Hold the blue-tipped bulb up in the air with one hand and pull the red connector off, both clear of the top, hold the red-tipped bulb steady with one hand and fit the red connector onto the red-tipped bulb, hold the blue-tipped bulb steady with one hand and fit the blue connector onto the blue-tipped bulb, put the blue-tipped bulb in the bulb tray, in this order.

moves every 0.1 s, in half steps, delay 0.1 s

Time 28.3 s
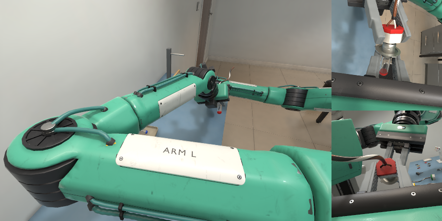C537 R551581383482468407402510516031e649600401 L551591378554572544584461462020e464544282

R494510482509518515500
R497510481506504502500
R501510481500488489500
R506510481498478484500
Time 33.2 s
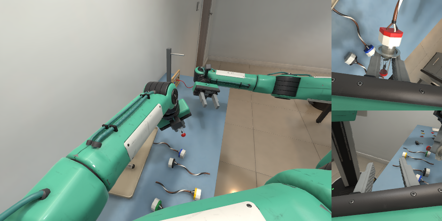C537 R544595379508523403404476487045e628582401 L506603352527590534586462532020e467547245

R482518469534488518500 L415518450477468504500
R484518472532486517500 L416520451477466504500
R482516471532486517500 L416520451477466504500
R482516471534486518500 L417520449478466502500
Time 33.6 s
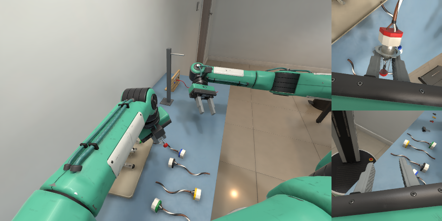C537 R539599373512546412410469471045e623577400 L488607342518595524576471558020e469548237

R482516471534486518500 L417518449478466502500
R481518473532488517500 L417518449477468504500
R478516474532488517500 L416518451477468504500
R478516474534486518500 L416518451477466504500
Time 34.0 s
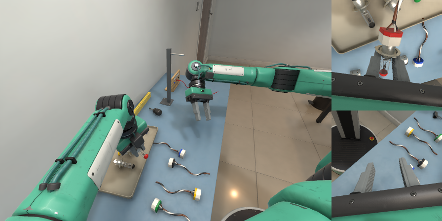C537 R535603367513567427417467455045e620572399 L470612331513598512560482578020e471549233

R479514472534486518500 L419518450477466504500
R484512476528488516500 L423524451478468502500
R489508485520492510500 L429536456480472502500
R495504491512496507500 L449554466484478502500
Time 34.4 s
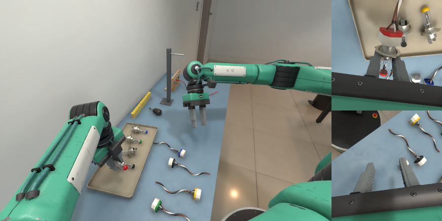C537 R530606362511582443425469441045e617568398 L453618321511599499540497592020e470549233

L476570484
R503498499 L495568496
L503546499
L503522499502500501516
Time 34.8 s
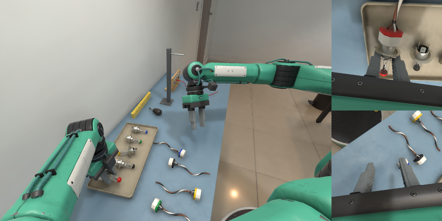C537 R530607362510583445426469440045e617568398 L450631319511599496536500593020e469550236

hold
hold
hold
hold
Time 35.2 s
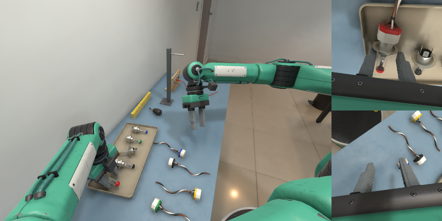C537 R530607362510583445426469440045e617568398 L450632319511599496536500593036e469550236

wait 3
L504498502
hold
hold
L503496499
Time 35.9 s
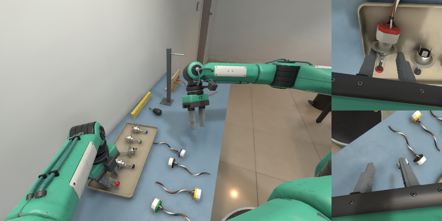C537 R530607362510583445426469440045e617568398 L450632319511599496536500593036e469550236

hold
R501500498502500501497 L503494499
R498502495506498502500 L501480498
R494506489510496506500 L499460502499500502500
R489514485520492510500 L500438515500498504500
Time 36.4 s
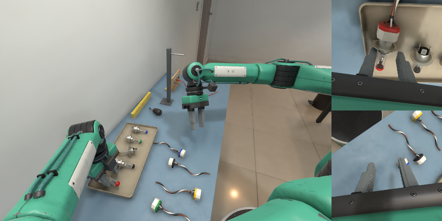C537 R529608361509585448427470438042e616567398 L450628320510599496536500593036e469549236

R484520481527488513500 L505430535502496505500
R479522476530486517500 L517450565503494510500
R478524476530486517500 L527478591503490514500
R477524478530486517500 L535496605503490519500
